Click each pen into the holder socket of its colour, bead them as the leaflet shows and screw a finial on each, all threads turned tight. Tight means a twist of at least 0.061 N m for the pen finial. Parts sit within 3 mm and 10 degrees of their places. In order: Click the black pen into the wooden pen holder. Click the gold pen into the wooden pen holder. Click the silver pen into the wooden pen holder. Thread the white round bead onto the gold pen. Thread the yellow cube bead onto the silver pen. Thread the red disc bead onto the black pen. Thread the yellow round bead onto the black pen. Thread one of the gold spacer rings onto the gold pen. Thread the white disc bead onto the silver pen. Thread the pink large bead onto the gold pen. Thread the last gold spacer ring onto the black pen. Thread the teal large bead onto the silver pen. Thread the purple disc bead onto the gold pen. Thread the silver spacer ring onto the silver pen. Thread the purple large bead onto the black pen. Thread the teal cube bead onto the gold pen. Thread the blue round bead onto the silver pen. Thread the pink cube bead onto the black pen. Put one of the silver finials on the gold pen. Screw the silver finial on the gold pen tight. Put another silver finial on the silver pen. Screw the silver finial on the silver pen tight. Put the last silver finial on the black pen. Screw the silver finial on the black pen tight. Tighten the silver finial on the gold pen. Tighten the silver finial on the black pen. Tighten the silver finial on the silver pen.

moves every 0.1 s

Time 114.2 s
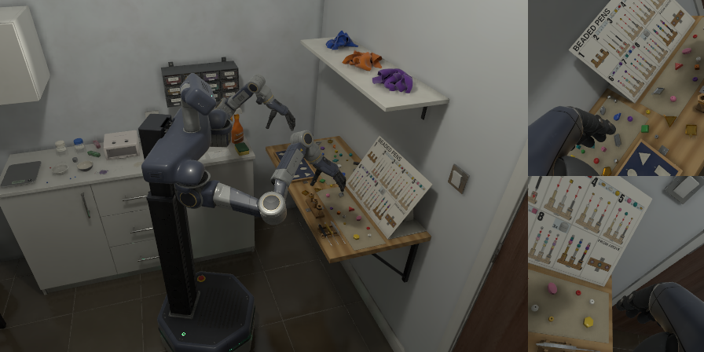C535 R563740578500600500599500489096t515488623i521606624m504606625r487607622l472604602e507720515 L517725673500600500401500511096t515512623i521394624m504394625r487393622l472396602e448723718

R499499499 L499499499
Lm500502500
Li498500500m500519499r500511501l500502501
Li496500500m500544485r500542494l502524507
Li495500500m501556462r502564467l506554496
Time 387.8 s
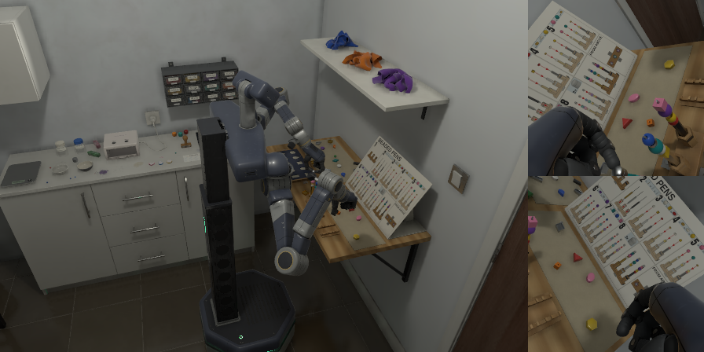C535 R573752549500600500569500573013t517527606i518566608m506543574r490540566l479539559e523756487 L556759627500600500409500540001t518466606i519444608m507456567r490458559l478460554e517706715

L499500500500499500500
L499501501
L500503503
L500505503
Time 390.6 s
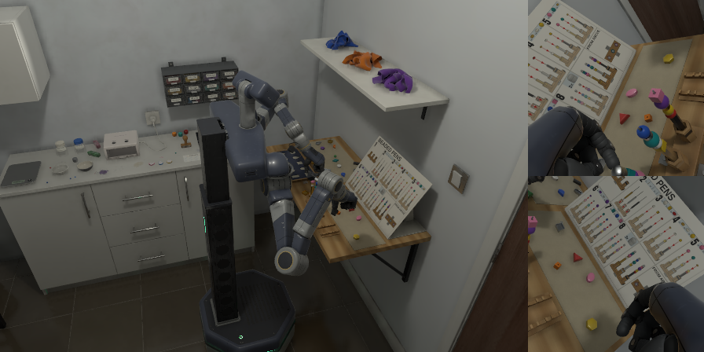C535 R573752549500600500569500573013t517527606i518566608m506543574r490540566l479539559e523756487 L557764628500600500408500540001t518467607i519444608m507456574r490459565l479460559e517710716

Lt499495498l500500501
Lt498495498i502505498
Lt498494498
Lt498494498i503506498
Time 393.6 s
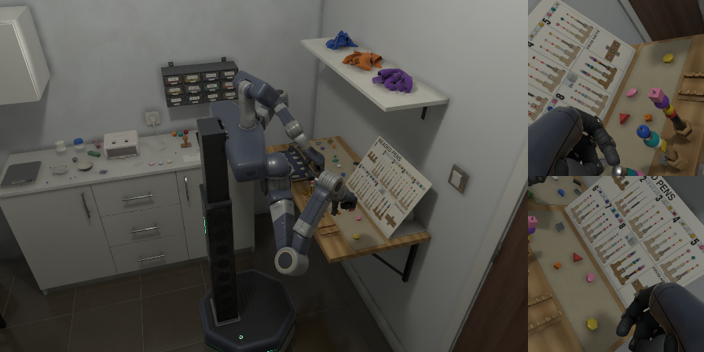C535 R573752549500600500569500573013t517527606i518566608m506543574r490540566l479539559e523756487 L557764628500600500408500540005t517468606i520440607m507456576r490459566l479460560e517710716

Lt502501500i499499500
Li498499500
Lt502500500
Lt501498500i499502500
Lt500496499i500506499
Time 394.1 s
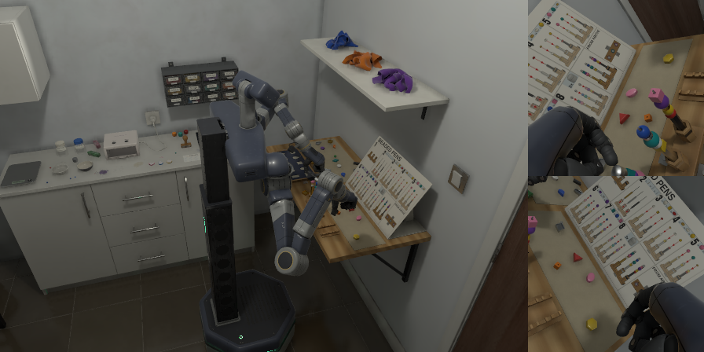C535 R573752549500600500569500573013t517527606i518566608m506543574r490540566l479539559e523756487 L557764628500600500408500540006t519469606i518440607m507456576r490459566l479460560e517710716

Lt500494499i501508499
Lt499494499i501507499
hold
Lt499495498i501505498
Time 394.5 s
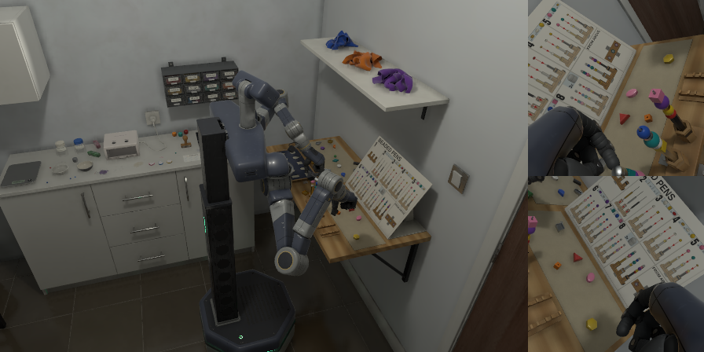C535 R573752549500600500569500573013t517527606i518566608m506543574r490540566l479539559e523756487 L557764628500600500408500540001t518467607i519444608m507456576r490459566l479460560e517710716

hold
hold
hold
hold
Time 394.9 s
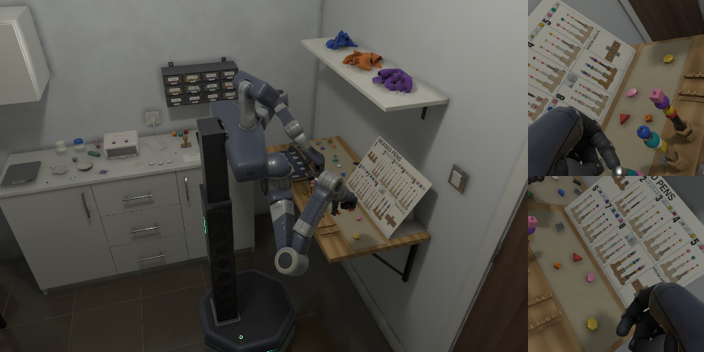C535 R573752549500600500569500573013t517527606i518566608m506543574r490540566l479539559e523756487 L557764628500600500408500540001t518467607i519444608m507456576r490459566l479460560e517710716

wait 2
Lt501495498i501504498
Lt501498499i501501499
Lt500501499i500497499
Lt500502500i500495500
Lt500502500
hold
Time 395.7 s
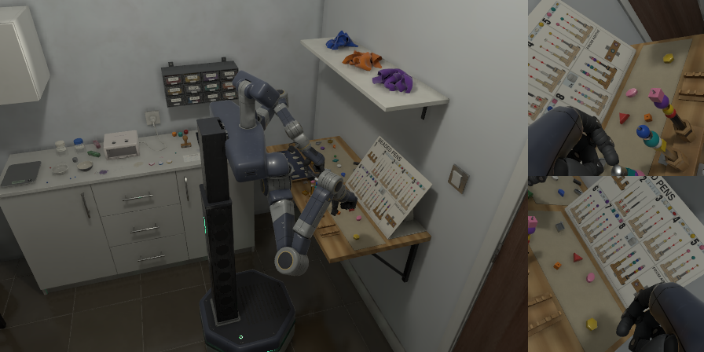C535 R573752549500600500569500573013t517527606i518566608m506543574r490540566l479539559e523756487 L557764628500600500408500540006t518469607i519440608m507456576r490459566l479460560e517710716

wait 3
Lt499500500i499498500m500500499
Lr500501500l500501500
Li499498500
hold
L498500500
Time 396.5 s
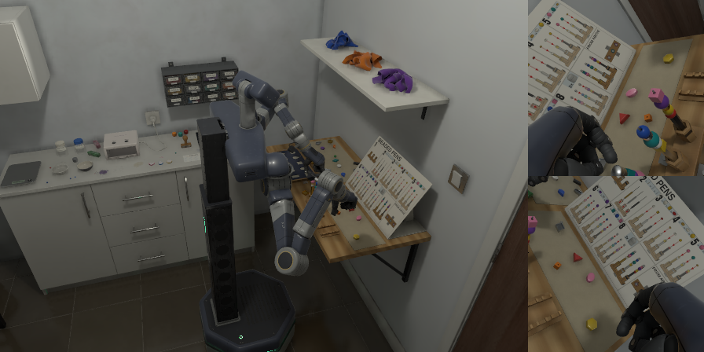C535 R573752549500600500569500573013t517527606i518566608m506543574r490540566l479539559e523756487 L557764628500600500408500540007t517469607i518437608m507456575r491460566l479461560e517710716

hold
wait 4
L498500501
hold
hold
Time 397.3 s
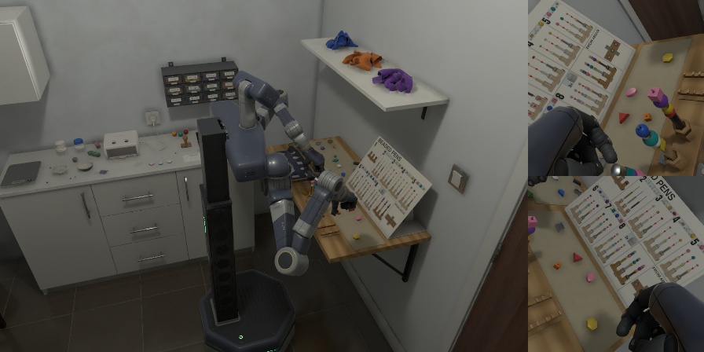C535 R573752549500600500569500573013t517527606i518566608m506543574r490540566l479539559e523756487 L556764628500600500408500540007t517469607i518437608m507456575r491460566l479461560e516710716

hold
Lt500495500i500505500
hold
Li500505500
Lt500502500i501505500
Lt500502499i500501499
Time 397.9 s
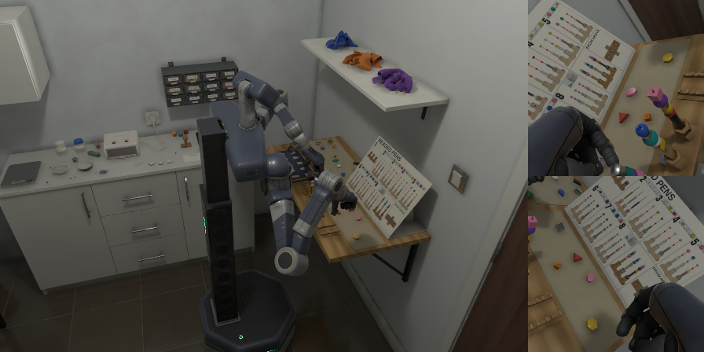C535 R573752549500600500569500573013t517527606i518566608m506543574r490540566l479539559e523756487 L556764628500600500408500540002t517467607i518442609m507456575r491460566l479461560e516710716

Lt501499498i501503498m499500498r500500498l500500498
Lt500497498m500500497r500500497l501500497
Lt500496498i500503498m500500497
Lt500497499i500503499m500500497r500500497l501500497
Li500504499m500500497r500500497
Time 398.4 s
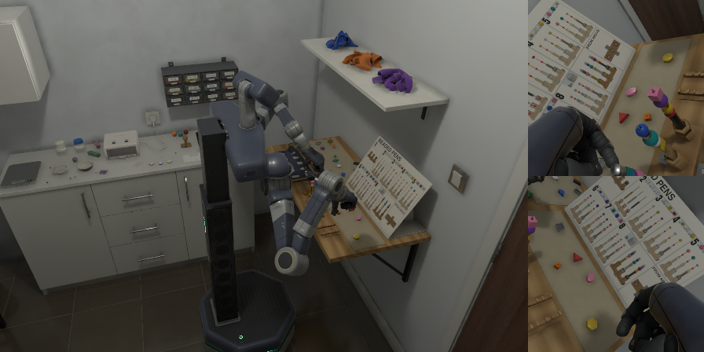C535 R573752549500600500569500573013t517527606i518566608m506543574r490540566l479539559e523756487 L556764628500600500408500540002t517466606i519443607m507456571r491460563l479461557e516710716

Lm500500497l500500498
Lm500500497r499499498l500499498
Lm500500497r499499498
hold
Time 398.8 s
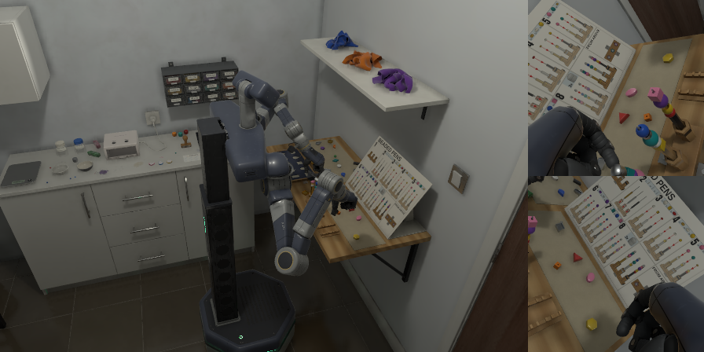C535 R573752549500600500569500573013t517527606i518566608m506543574r490540566l479539559e523756487 L556764628500600500408500540001t517466606i518443608m507456567r490460560l479460554e516710716

Lm500500498r500499499l500499499
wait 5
Li500502499m500500501r500500501l500500501
Lt500501500i500496500m500500502r500500502l500500502
Lt500502500i500495500m500500503r500500503
Lt501502500m500500503l501501502
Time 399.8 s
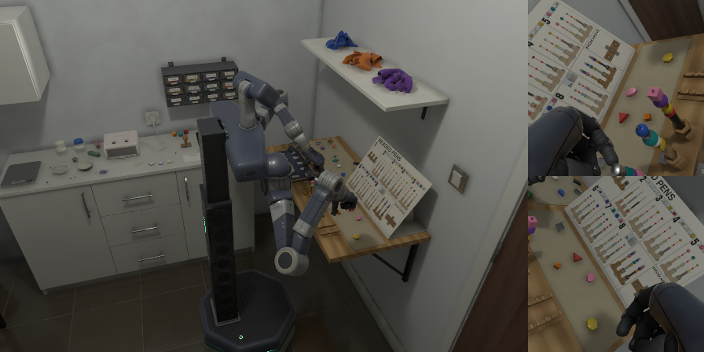C535 R573752549500600500569500573013t517527606i518566608m506543574r490540566l479539559e523756487 L556764628500600500408500540005t517467606i518440608m507456568r490459561l478459555e516710716

Lm500500503r500501502
Lr500501502l500500502
Li500501500m500500502
Lt501499500i500503500r500500502
Lt500496499i500506499
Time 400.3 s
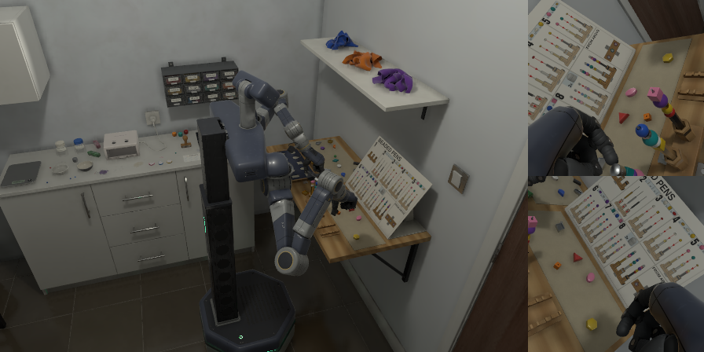C535 R573752549500600500569500573013t517527606i518566608m506543574r490540566l479539559e523756487 L556764628500600500408500540005t519468606i518440608m507456571r490460564l478459557e516710716

Lt500494498i501508498m500500501l501500501
Lt499494498i501507498
hold
Lt498495499i501505498r500500501
Li502505498m500500501
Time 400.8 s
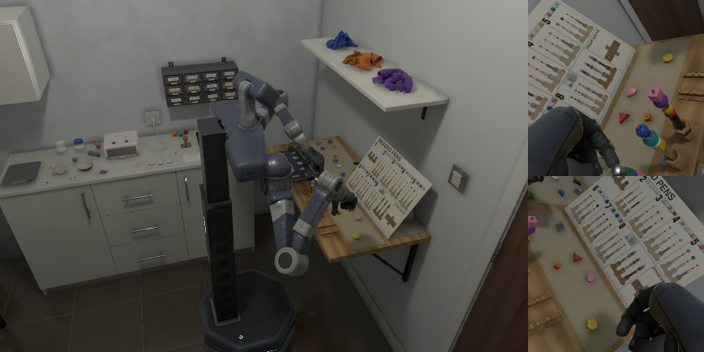C535 R573752549500600500569500573013t517527606i518566608m506543574r490540566l479539559e523756487 L556764628500600500408500540001t518465606i519443608m507456572r490460565l479459558e516710716

Lt497495498i503506498
Lt497494498
Lt497494498i502507498
Lt498493498i501507497
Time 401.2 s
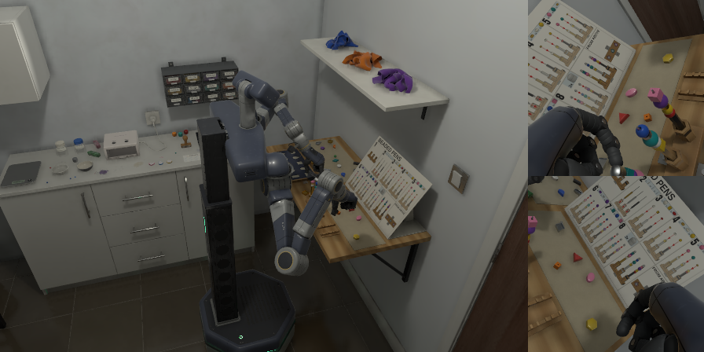C535 R573752549500600500569500573013t517527606i518566608m506543574r490540566l479539559e523756487 L556764628500600500408500540000t513464607i523444609m507456572r490460565l479459558e517710716

hold
Lt498499500i502502499
Lt496502500i503499499
Li503498500
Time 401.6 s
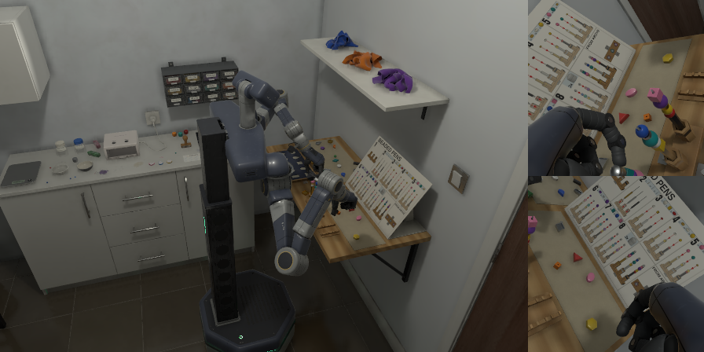C535 R573752549500600500569500573013t517527606i518566608m506543574r490540566l479539559e523756487 L556764628500600500408500540000t510463607i526445608m507456573r490460565l479459558e517710716

Lt499503500i501497500
Lt504503500i496496500
Lt509503500i492496500
Lt510503500i491497500
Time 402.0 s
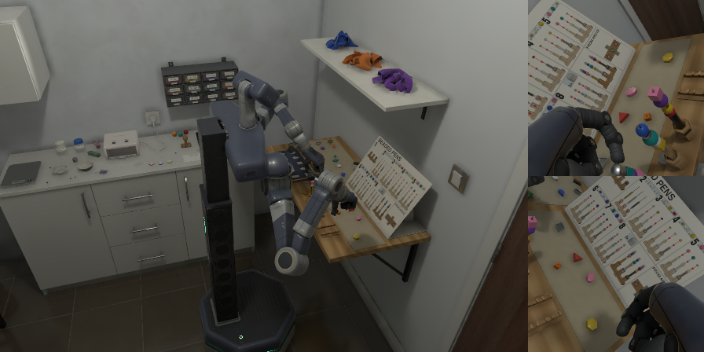C535 R573752549500600500569500573013t517527606i518566608m506543574r490540566l479539559e523756487 L556764628500600500408500540004t512467606i524440608m507456572r490460565l479459558e516710716

Lt507500499i495500499
Lt503498499i498504499
Lt501495498i501507498l500500501
Lt500494499i501507499
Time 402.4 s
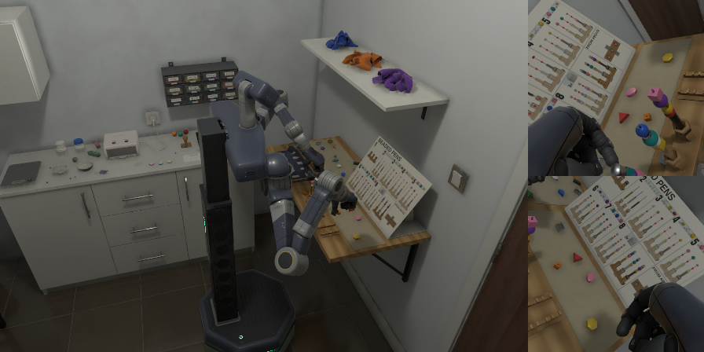C535 R573752549500600500569500573013t517527606i518566608m506543574r490540566l479539559e523756487 L556764628500600500408500540002t519467606i519442608m507456572r490460565l479459558e516710716

Lt499495499
Lt498495499
Li502505498
Lt497495498
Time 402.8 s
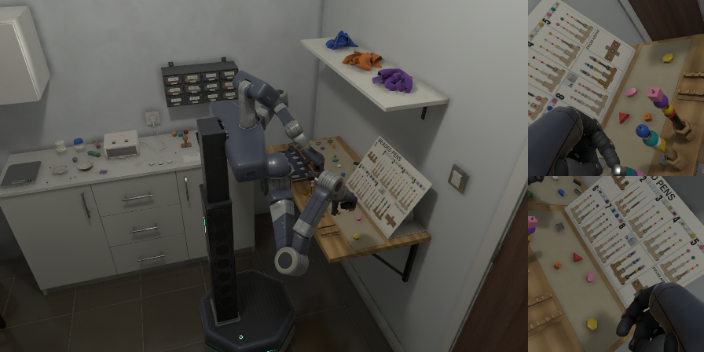C535 R573752549500600500569500573013t517527606i518566608m506543574r490540566l479539559e523756487 L556764628500600500408500540001t517465606i519443609m507456573r490460565l479459559e516710716

Lt497495498i502506497
Lt497494498i502506497
Lt498494498i502507497
hold
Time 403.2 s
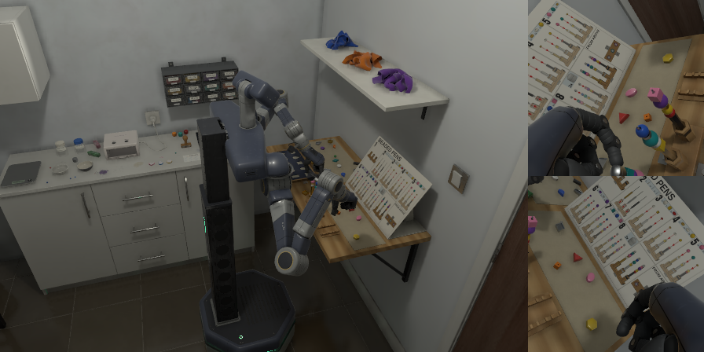C535 R573752549500600500569500573013t517527606i518566608m506543574r490540566l479539559e523756487 L556764628500600500408500540000t512464606i524444608m507456573r490460565l479459559e517710716

Lt500494498
Lt497500500i502500500
Lt495502500i503498500
Lt497503500i503497500
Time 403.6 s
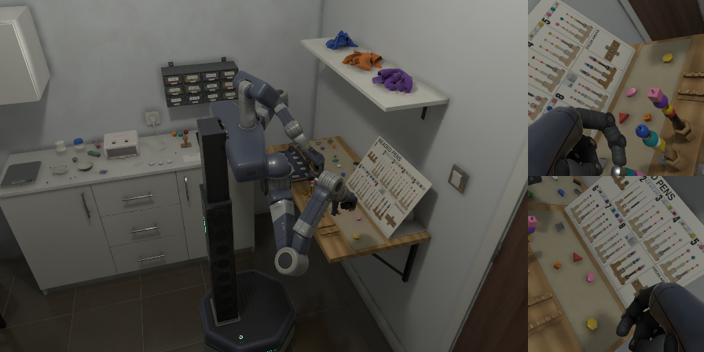C535 R573752549500600500569500573013t517527606i518566608m506543574r490540566l479539559e523756487 L556764628500600500408500540000t509463606i527444608m507456573r490460565l479459559e517710716

Lt502503500i499496500
Lt508503500i494496500
Lt510503500i490496500
Lt508502500i492499500
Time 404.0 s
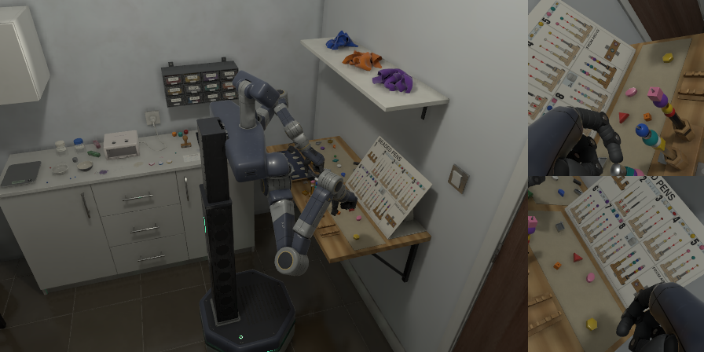C535 R573752549500600500569500573013t517527606i518566608m506543574r490540566l479539559e523756487 L556764628500600500408500540005t514467606i522439608m507456573r490460565l479459559e516710716

Lt504499499i496502499
Lt501496499i500506498
Lt500494499i501508498
Lt499495499
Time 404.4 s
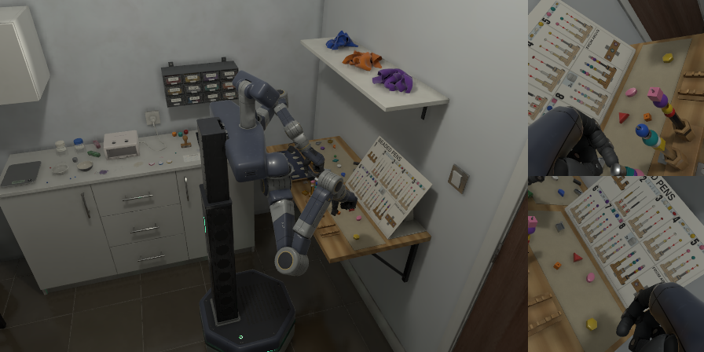C535 R573752549500600500569500573013t517527606i518566608m506543574r490540566l479539559e523756487 L556764628500600500408500540001t518466606i518443607m507456572r490460565l479459559e516710716

hold
Lt498495499i501505498
Li502505498
Lt497495499i503506498
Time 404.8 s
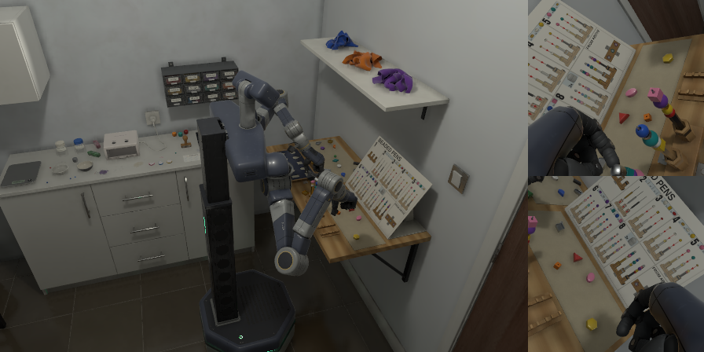C535 R573752549500600500569500573013t517527606i518566608m506543574r490540566l479539559e523756487 L556764628500600500408500540000t516465606i519443608m507456573r490460565l479459559e516710716

Lt497495498i503506498
Lt497494498i502507497
Lt498494498i501507497
Lt499494498i501507497
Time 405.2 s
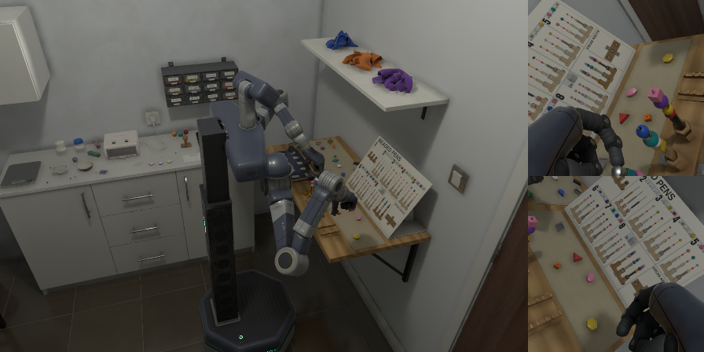C535 R573752549500600500569500573013t517527606i518566608m506543574r490540566l479539559e523756487 L556764628500600500408500540000t511464606i524445608m507456573r490460565l479459559e517710716

Lt498499500i503501500
Lt496502500i503498500
hold
Lt500503500i500496500
